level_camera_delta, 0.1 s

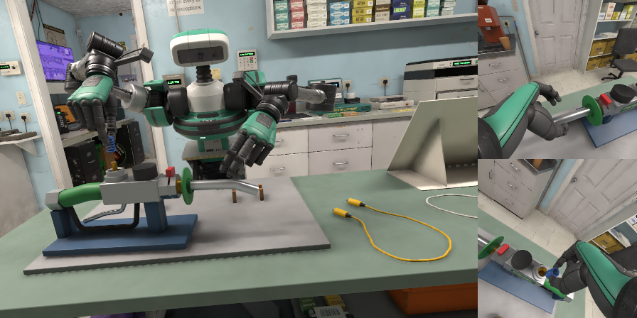R -290 82 575, 0 100 1, -3 1 -100, 7, tips 15 29 124, 16 58 126, 6 45 63, -10 43 56, -22 42 51. L -34 159 555, -60 80 -3, 4 7 100, 46, tips 15 -16 124, 24 -78 125, 6 -78 125, -10 -40 66, -21 -39 60. Base. Camera 329, -2 26 97, 100 9 0

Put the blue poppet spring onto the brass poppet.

R508505490499500500493t501513497i502487495m500500500r500500500l501500500 L500500500t500501500i500500500m500500500r500500500l500500500 B500500500
